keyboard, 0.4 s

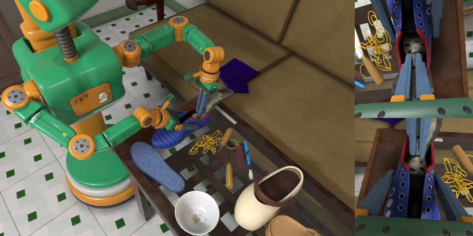R 47 780 643, 66 60 45, 56 0 -83, 73. L 90 753 669, -14 97 -20, -53 10 84, 5. Camera 1273, 0 77 64, 100 -1 0

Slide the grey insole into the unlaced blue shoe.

R> x10 L> x5
